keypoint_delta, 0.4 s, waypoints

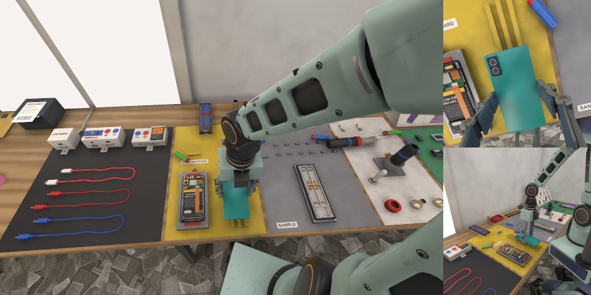R 40 536 249, -1 100 1, 100 1 7, 72. Base. Camera 595, 0 79 61, 100 0 0

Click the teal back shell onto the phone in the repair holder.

R418491500514500500491499498 B500500500
